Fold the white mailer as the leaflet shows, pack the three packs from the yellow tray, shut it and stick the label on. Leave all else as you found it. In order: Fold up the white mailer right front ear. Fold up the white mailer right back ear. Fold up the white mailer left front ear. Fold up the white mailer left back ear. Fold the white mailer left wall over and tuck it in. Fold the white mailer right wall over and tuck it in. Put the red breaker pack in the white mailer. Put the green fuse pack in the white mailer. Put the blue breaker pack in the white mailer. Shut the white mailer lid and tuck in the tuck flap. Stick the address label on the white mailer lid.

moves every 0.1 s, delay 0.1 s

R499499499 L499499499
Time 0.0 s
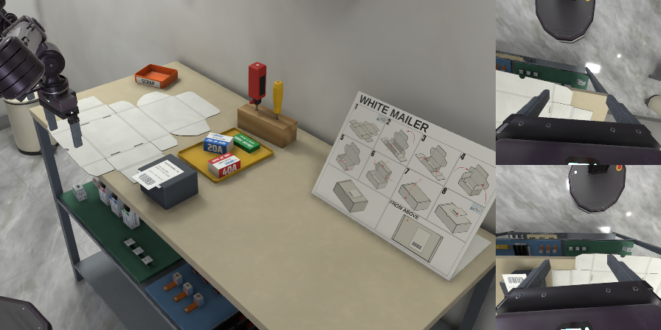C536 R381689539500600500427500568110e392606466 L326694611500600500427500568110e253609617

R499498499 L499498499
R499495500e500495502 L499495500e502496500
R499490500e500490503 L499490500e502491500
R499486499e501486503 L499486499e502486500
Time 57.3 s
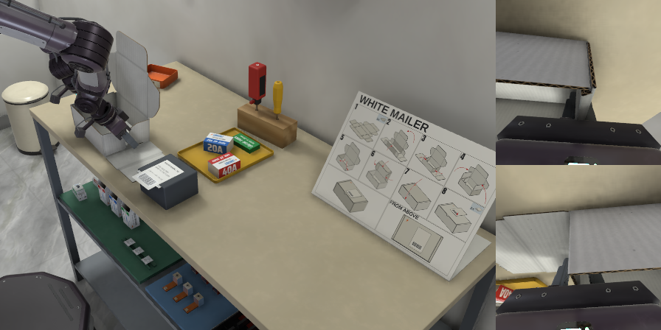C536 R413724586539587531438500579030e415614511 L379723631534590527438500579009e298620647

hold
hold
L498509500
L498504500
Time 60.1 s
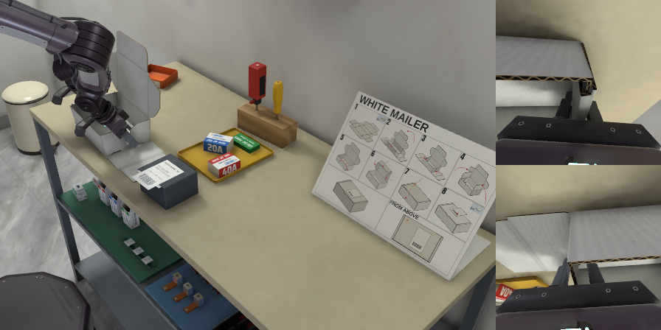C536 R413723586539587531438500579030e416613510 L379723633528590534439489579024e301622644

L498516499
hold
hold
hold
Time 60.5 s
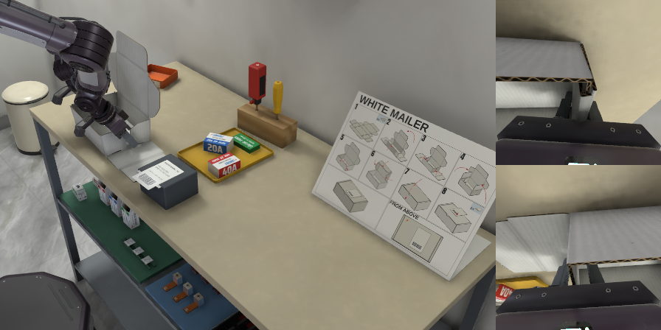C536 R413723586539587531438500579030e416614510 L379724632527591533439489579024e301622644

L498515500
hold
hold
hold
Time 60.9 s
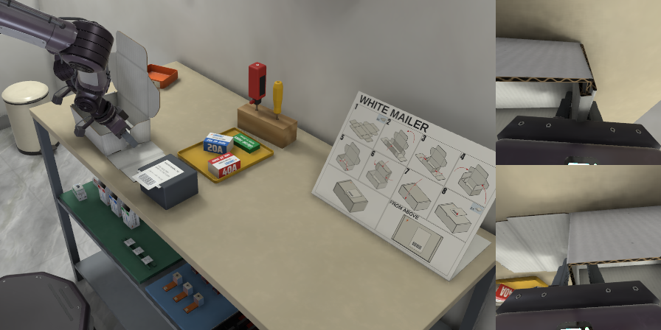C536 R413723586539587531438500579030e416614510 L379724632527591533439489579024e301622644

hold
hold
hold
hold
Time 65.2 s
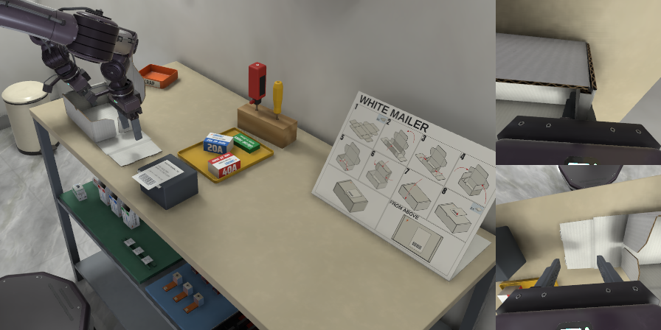C536 R417709574507600504439501579070e419607505 L367723650534590526439501579009e285613653

R522522471496501504500
R518518476497500503500
R510510485498500502500
hold
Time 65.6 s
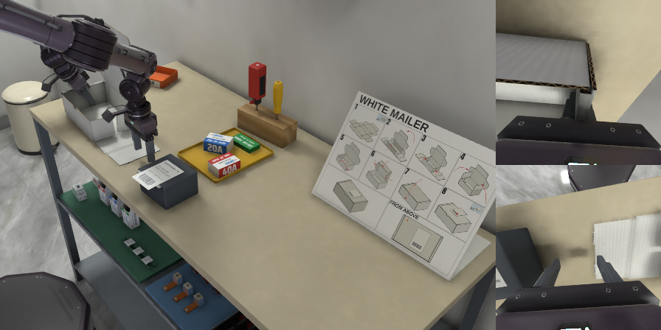C536 R428720560500600499440501580070e419609500 L366723651534590526439500579009e284613653

R499499501
hold
hold
hold
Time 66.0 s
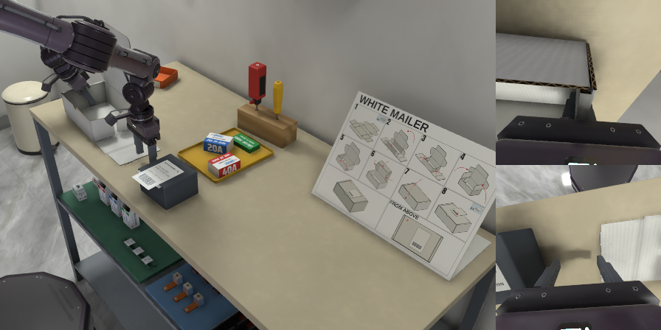C536 R428720560500600498440501580070e419609500 L366723651534590526439500579009e284613653

R498499501
hold
R498499501
hold
hold
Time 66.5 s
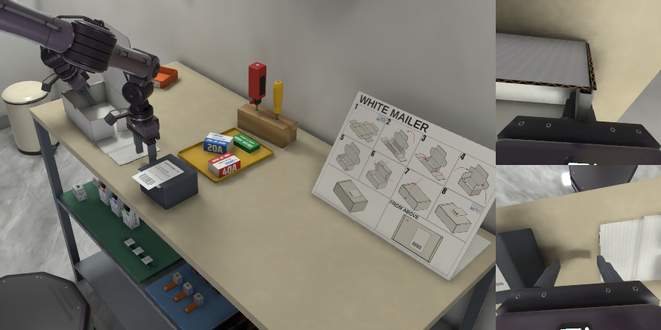C536 R428720560500600498440501580070e419609500 L366723651534590526439500579009e284613653

hold
R501506500e500500506 L497505501
R502512500500499499500 L498505500
R502511500
R501509500
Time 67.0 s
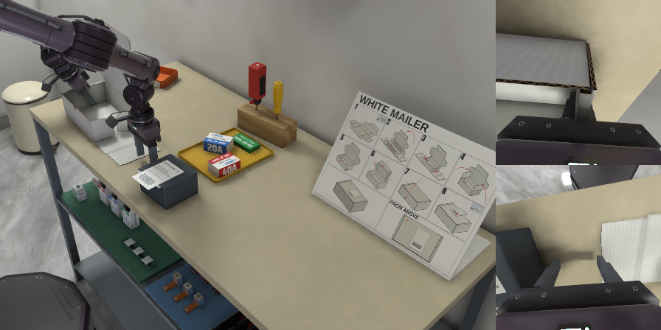C536 R428722560501600498439502579070e418610502 L366723651534590526439500579009e284613653

R499507502
R496506504
R495504505
R495501506
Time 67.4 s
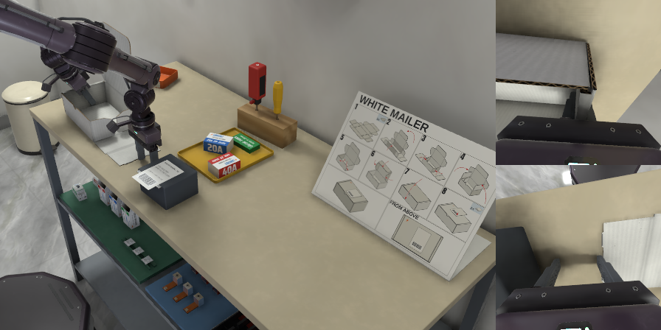C536 R428726561501600498439502579070e417612504 L366723651534590526439500579009e284613653

R496499505
R496498505 L498505499
R496494505503500502500
R495488506506500504500
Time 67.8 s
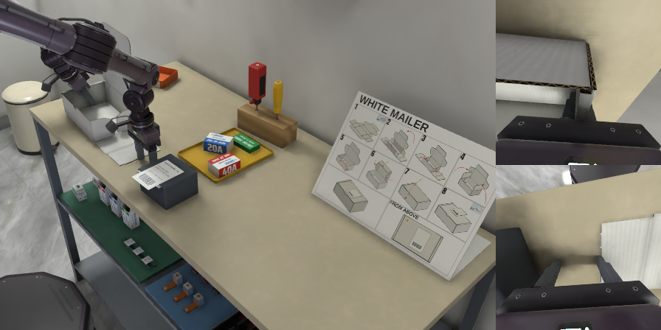C536 R428726562501600498439502579069e417612504 L366723651533591526439500579009e284613653

R493483507509500506500
R492482509511500508500
R490483512511499509500
R488484514510499508500
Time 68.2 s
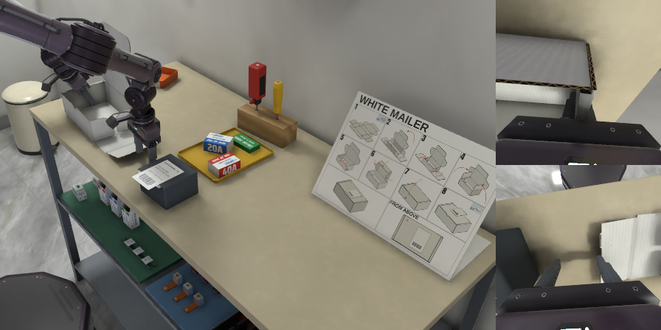C536 R426720563492599510440487579069e419609495 L366723651533591527439499579009e284613653

R486485517508500506500
R487487515505500504500
R499493500500500500500
R512501483495500496500e502494499
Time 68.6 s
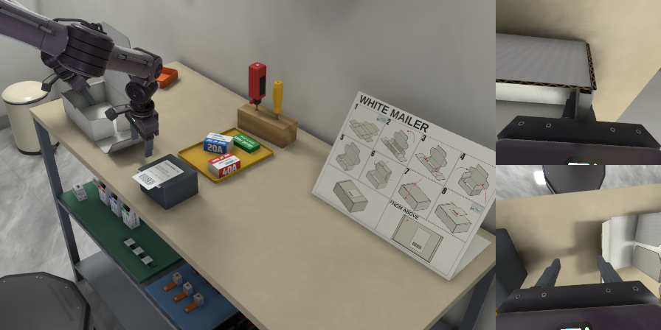C536 R423714568485597519441476577070e419608492 L366723651533591526439500579009e284613653

R515516479493500495500e500500507
R512528484494500495500e497509514
R505522491496500497500
R502507497
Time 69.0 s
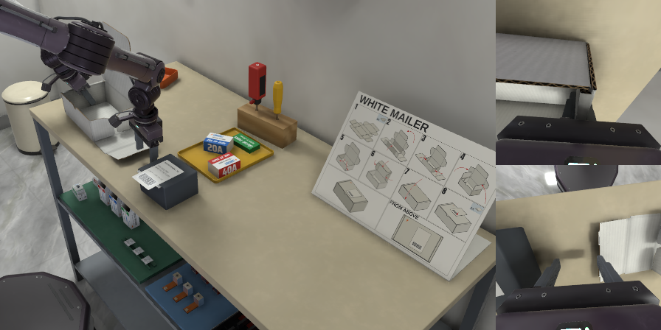C536 R428721561491599511440486579070e419609495 L366723651533591526439500579009e284613653

hold
hold
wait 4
R499500499
hold
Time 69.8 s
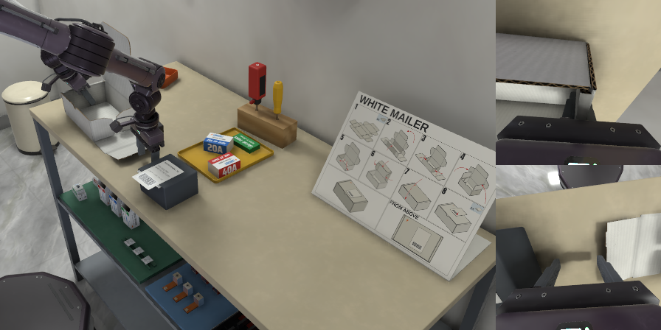C536 R429723560492599510440488579070e418609495 L366723651533591526439500579009e284613653

hold
R500499500
R499503501497500497500
R498510502492500494500
R496512504492500494500
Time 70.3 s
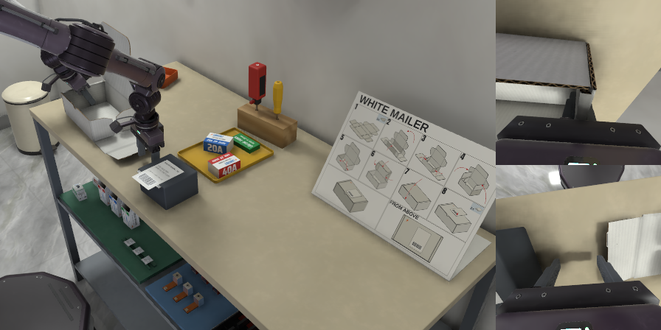C536 R429723560494600508440490579070e418610496 L366723651533591526439500579009e284613653

R494507506495499496500
R493500506502500501500
R492494508511500508500
R491491510518500514500
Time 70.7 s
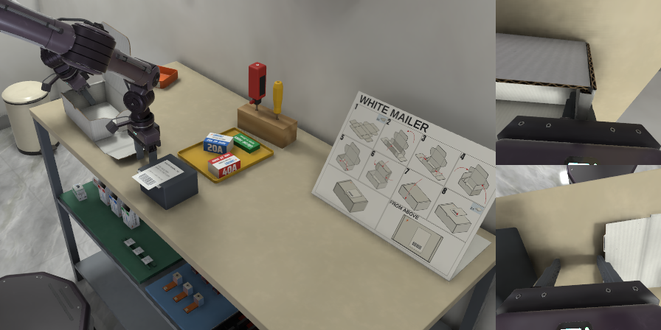C536 R427726563499600502439498580070e417612502 L366723651534591526439500579009e284613653

R489490512521500517500
R489488513518499514500
R488487514511499508500
R487486517508500506500
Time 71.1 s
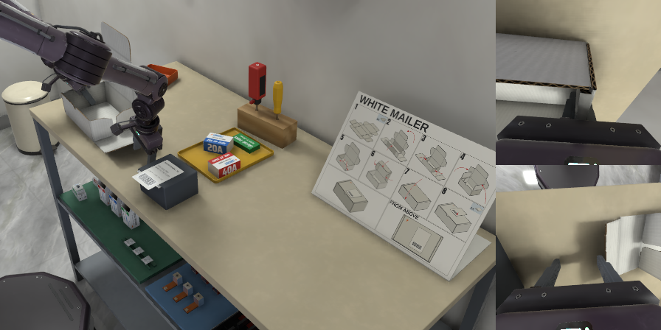C536 R423721567477592530444462573070e417612491 L366723651533591526439499579009e284613653

R484486519510500508500e500500498
R483486520512500509500
R483484521512500509500
R482483523510500508500
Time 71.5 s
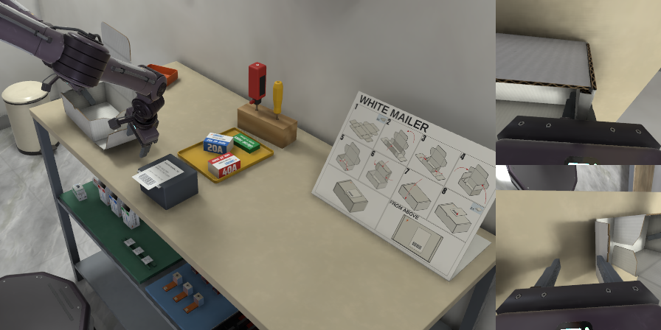C536 R417715576466583544449444566070e416613488 L366723651533591526439500579009e284613653

R480482524507500506500
R479483526504500503500
R478485528502500501500
R477489529e500502516
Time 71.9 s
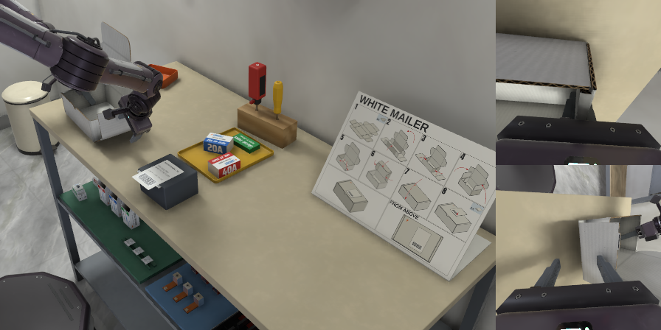C536 R408707587460576552454435560070e416614490 L366723651533591526439500579009e284613653

R476493529e500503521
R476497529498500499500
R478500527496500497500
R481504523494500495500
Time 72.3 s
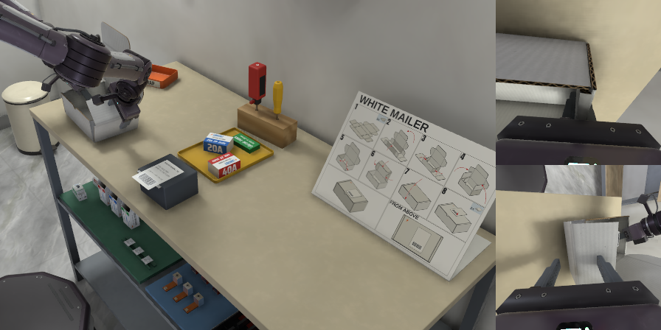C536 R400705598460576552454435560070e416615497 L366723651534591526439500579009e284613653

R486507517491500493500
R491511513490502489497
R496512512491504483500
R501514508492505479490
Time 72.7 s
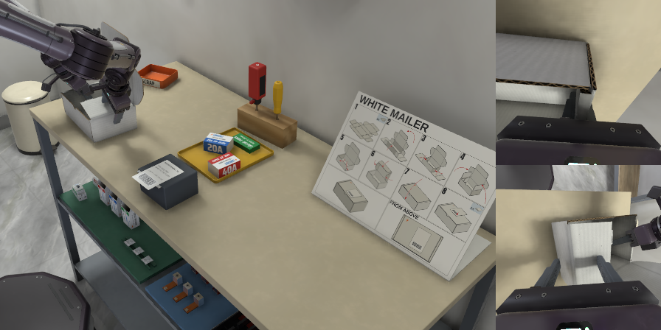C536 R393708607470585543448448568070e414617509 L366723651534591526439500579009e284613653

R504516505493505478500e493501525
R507517502494505479480e491502525
R509515500493504479500e489503525
R508513500494502480486e487504525
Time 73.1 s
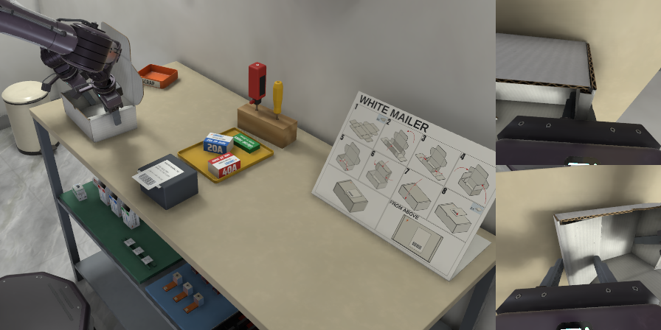C536 R395714609501594533441474577051e411618519 L366723651534591526439500579009e284613653

R509512498495501481500
R508510499497501485490
R508509497499501489485
R506505496501500493490
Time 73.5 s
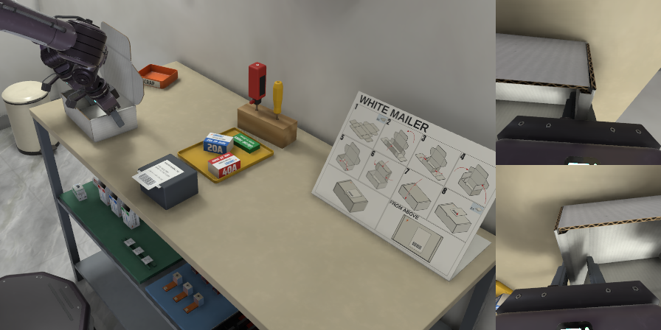C536 R398719609528593525439497579029e406619528 L366723652533591526438500579009e284613653

R507501494501500497490
R508499493499500499490
R507499494498501499490
R505500495498501498490
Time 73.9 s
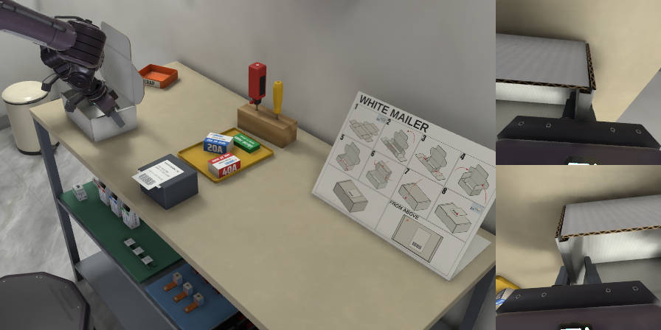C536 R399719608532591527439498579023e407619527 L366723651534591526438500579009e284613653

R504501496498500498490
R504501496498500498490
hold
hold
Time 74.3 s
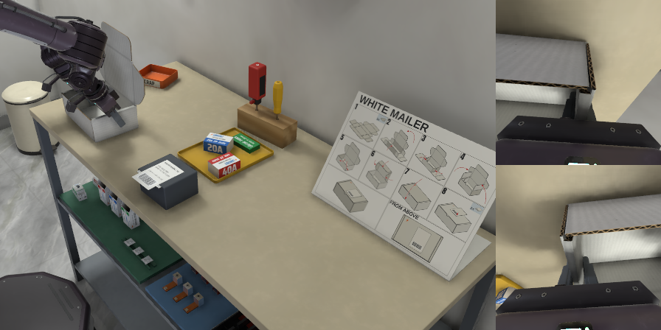C536 R400718607533590527439499579015e407619526 L366723651533591526438500579009e284613653

hold
R503497498
R503493497499500499490
R502494498499501499495
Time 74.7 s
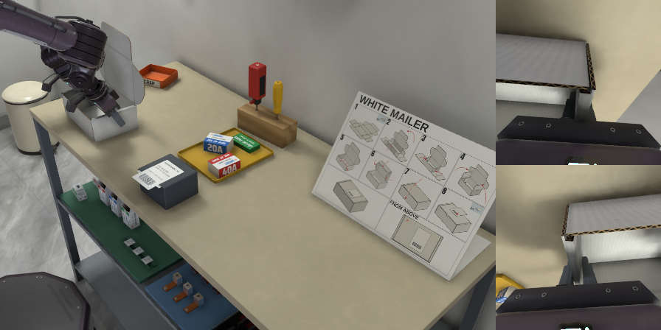C536 R400718607533590527439499579013e407619526 L366723651534591526438500579009e284613653

hold
hold
hold
R501498500501500501500
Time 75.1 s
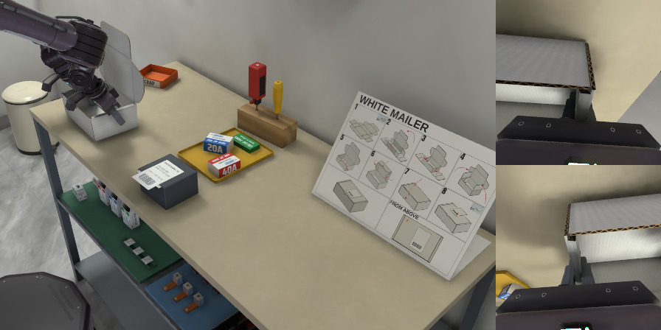C536 R401717607535590525439501579009e407619526 L366723651534591525438501579009e284613653

hold
R500499499500500501497
R500499499500500501506
hold
R500501499
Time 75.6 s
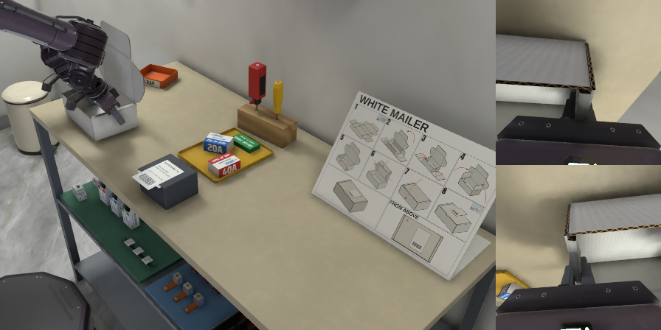C536 R401717607534590525439501579009e407619527 L366723651534590525438501579009e284613653

R500509499
R500518499e494504506
R500520499500501500500
R500521499
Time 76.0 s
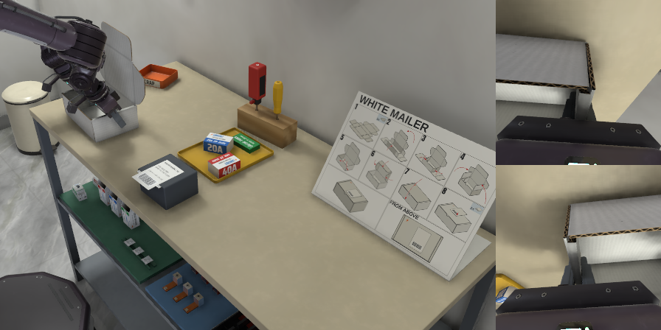C536 R401720607534590526438500579010e407619527 L366723651533590526438500578009e285613653

R500521498
R499518498
R499516498
R499516498
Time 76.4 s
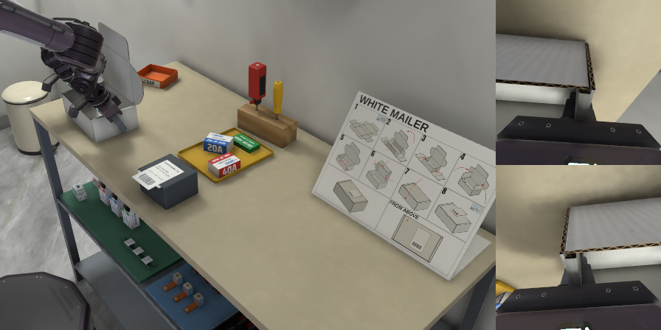C536 R401724607533591526439500579010e405621528 L366723651533590526438500579009e285613653

R499516498
hold
hold
hold
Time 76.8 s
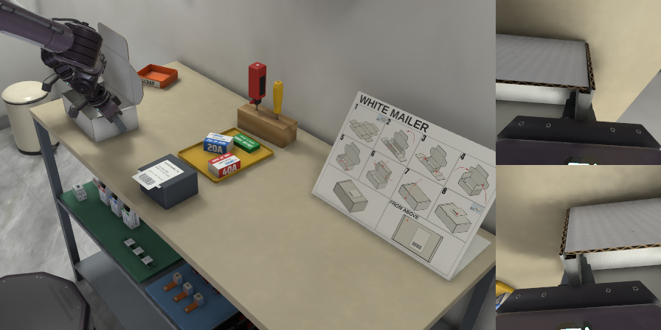C536 R401724607533591525439500579009e404621528 L366723651533590526438500579009e285613653

hold
R499509498
R500504498
R502503495 L501505495
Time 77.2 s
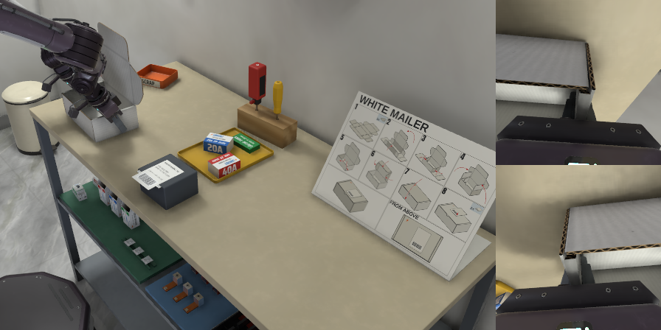C536 R401724607533591525439500579009e405621528 L366723651533590526438500579009e285613653

R505503491 L504505491
R512503484e507495492 L511505484
R518503479e511493488 L516505478
R522503475e512493483 L520505474
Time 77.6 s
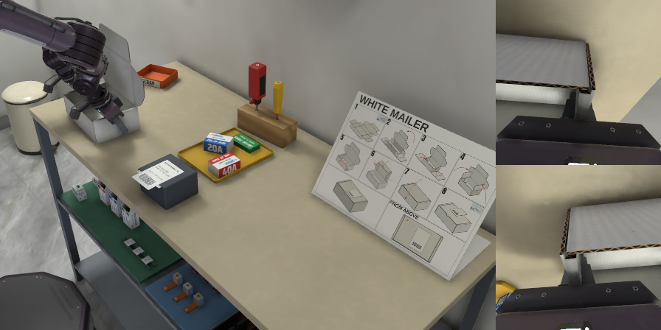C536 R405724603533591526439500579009e408619524 L370723647533590526438500579009e288615652

R524503473e512493481 L521505472
R522503475 L520505474
R519503478 L517505477e519509490
R514503483 L511505482
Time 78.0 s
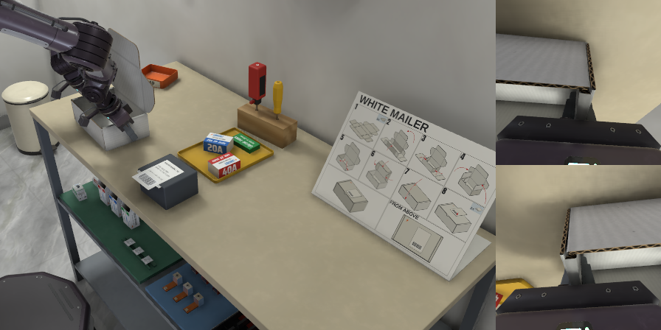C536 R413724594533591526439500579009e412616517 L378723638533591526439500579009e294618649

R510503488 L507505487
L503505492
R503503496
hold
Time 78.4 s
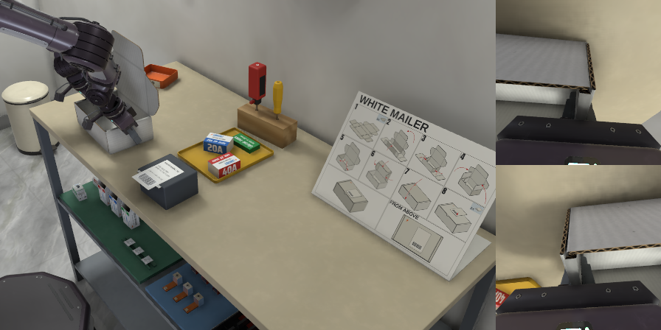C536 R416724590533591526439500579009e414615513 L381723635533591526438500579009e298619647

hold
R502501500500499499515 L500503499501500498515
R502500502 L500501502
R501499502 L500501502
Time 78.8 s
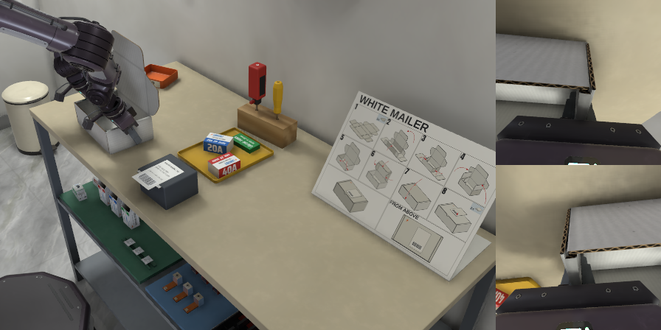C536 R416724591533591526439500579009e414615513 L381723635533591526438500579009e298619647

R500498501 L499500501501500499500
R499493500 L498495500
R498486499 L498486499
R495467497e508486493 L496467496e492487510
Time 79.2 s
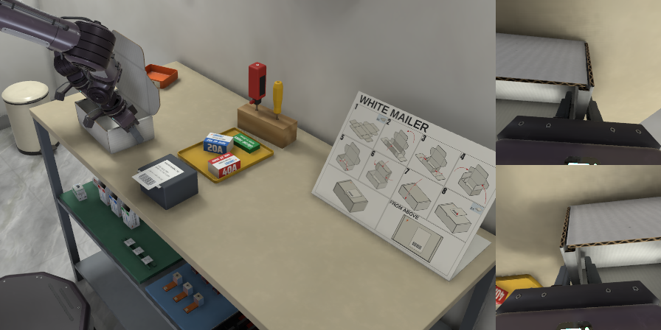C536 R416722591533591526439500579024e415614513 L381722636533590527438500578024e298619647

R492451493e512479488 L492452493501501499500e488482513
R495448482e513478478 L488450496503507501500e485479514
R499456470e511479469 L483458502505515503500e484477514
R507469457e509480457 L481471509507523505500
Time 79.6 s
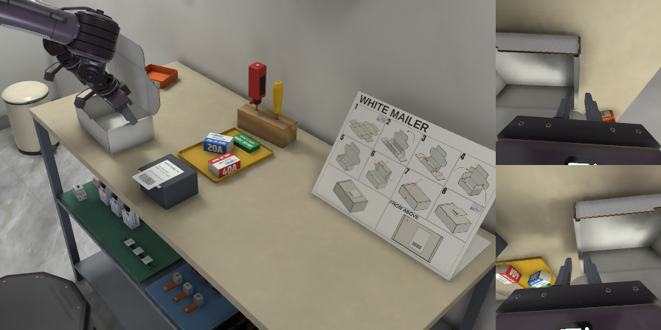C536 R414700584533591526438500579024e420604502 L376701635536589527447496585024e290609654

R513481448499498500540e505479448 L480485513509528506500
R518488445497494501540 L481491513510530507500
R523490446496490502540 L481492511510531507500
R527493448494485502540 L481493506510531506500
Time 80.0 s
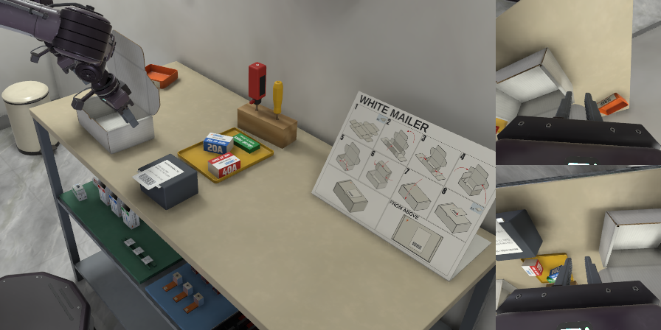C536 R421693564531592526434502575031e421597484 L369696640538589524484481597024e282602658

R529495450493481502540 L481493503510531506500
R531495451492479502540 L482493502510531507500
R531496451492479502500 L483493503510530507500
R531496452492479503500 L483494502510530506500e488486501
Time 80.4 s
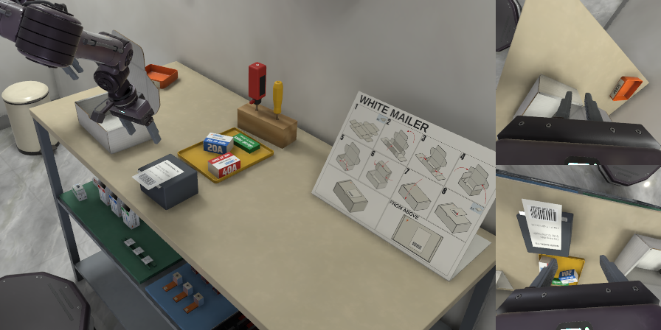C536 R436691539520595523413506549093e413587458 L360692642539590518537466586024e271594659

R532496451491479503500 L483494502510529506500
R532496451491479502500e494492490 L485494502508525505500
R531496451492479502500e496494494 L487495501506521504500
R531495451492479502500e499495498 L492498501504512503500
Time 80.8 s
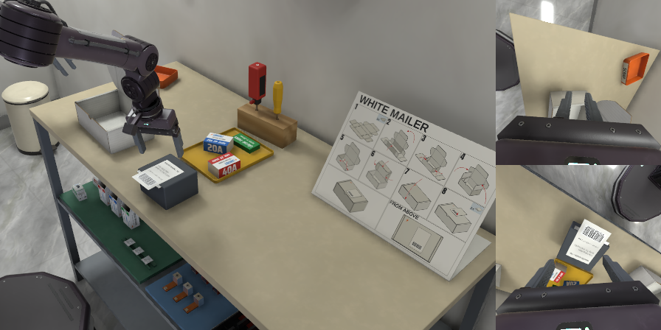C536 R448690520510598516403507522092e409585453 L355690643539591515566461564024e267590659

R531495450492479502500 L497499500
R532496451492479502500
R531496453492479502500
R526495459493482502500
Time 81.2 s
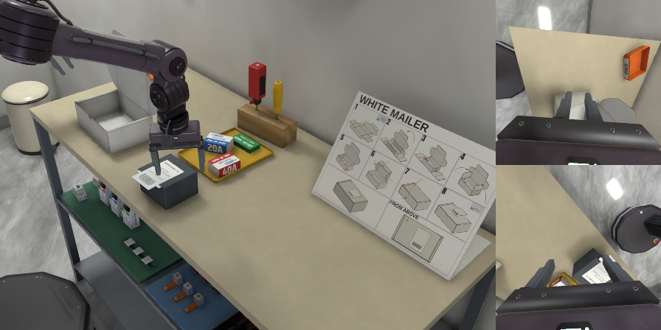C536 R463688498503600507401503490092e409583452 L354690643538591515571461558024e265589659

R520496467494486501500
R511497481496492500500
hold
hold
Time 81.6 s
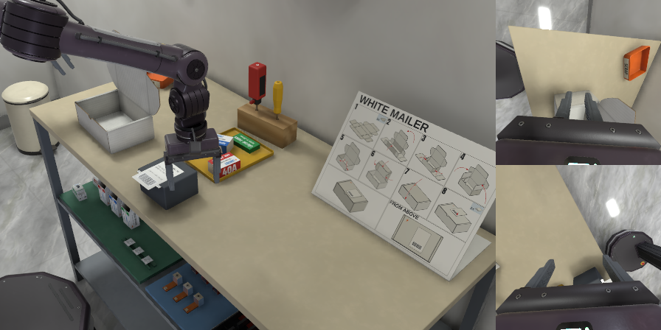C536 R470687487500600500404500472092e411583456 L354690643538591515571461558024e265589659

hold
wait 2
L498500501
L497500501
hold
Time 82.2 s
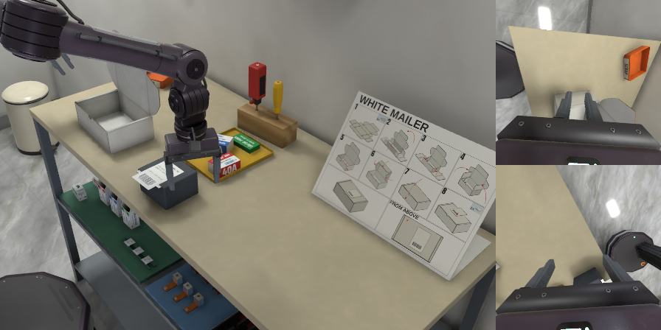C536 R470687487500600500404500473092e411583456 L354690643538591515571461558024e265589659

L498500500
hold
hold
B500500503
B502498513
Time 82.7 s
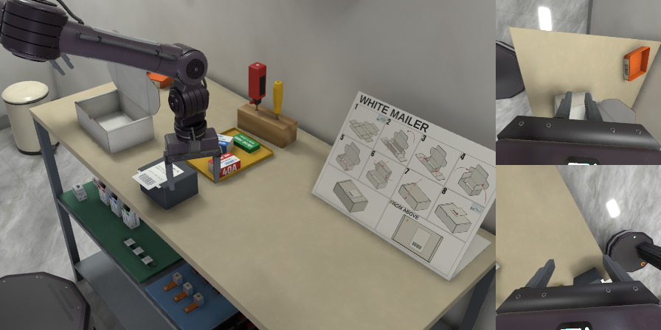C536 R470687487500600500404500473092e411583456 L353690643538591515571461558024e265589659

B504496529
B506494545
B508493556
B509492563
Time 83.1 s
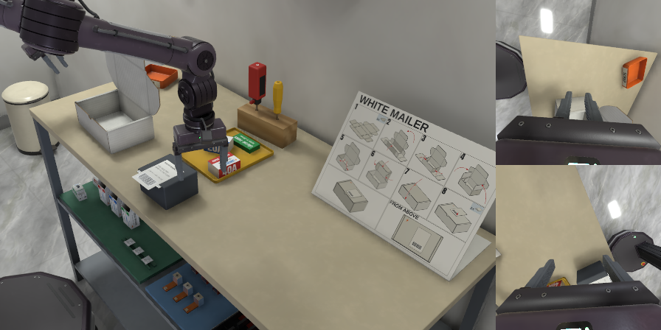C536 R475687500500600500406500465092e419583465 L346690646537591518566461564024e257589656

B510492566
B509492564
B508493556
B506495545
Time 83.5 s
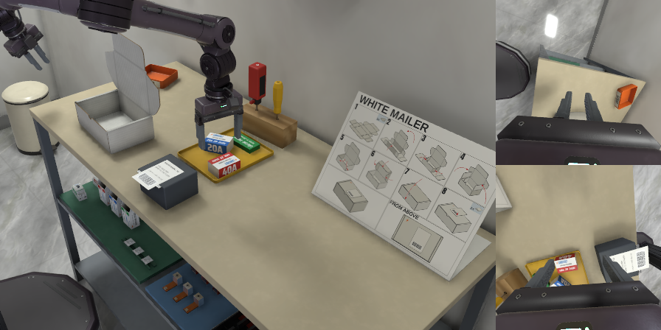C536 R484687540500600500416500445092e438583495 L326690654532591525551461577024e235589642

B504497530
B502498514
hold
hold
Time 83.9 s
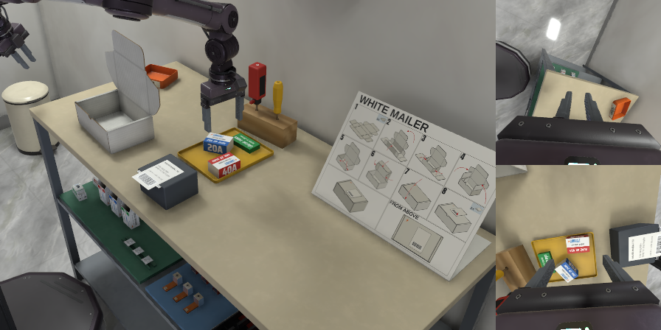C536 R484687554500600500421500439092e441583503 L318690656530591528545461581024e230589638

hold
hold
hold
R498520502
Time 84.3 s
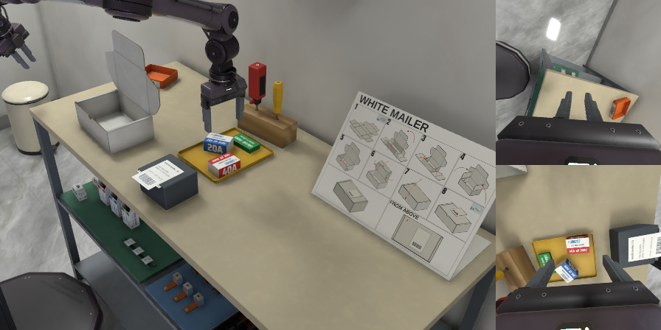C536 R485687553500600500421500439092e441583502 L319690655530591528545461580024e230589638

R497539503
R497542503500499500500
R497534503
R497519501
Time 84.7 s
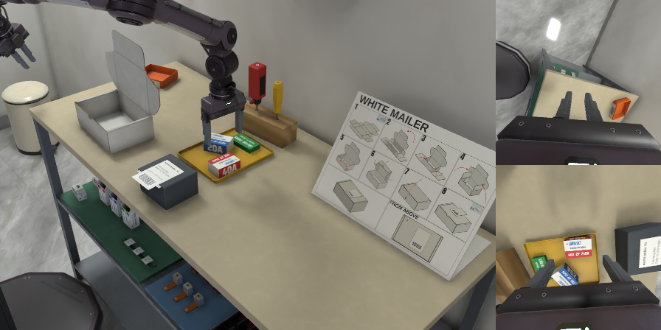C536 R484702555500600500421500439092e442589511 L319690655530591528545461580024e230589638

hold
hold
hold
hold
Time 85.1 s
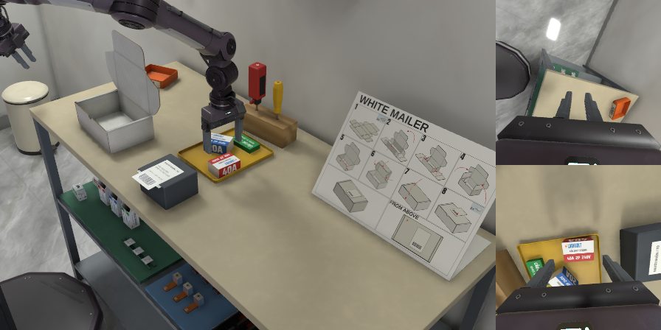C536 R484705555500600500421500439092e442590511 L318690655530591528545461580024e230589638

hold
hold
R498498499
R498498499
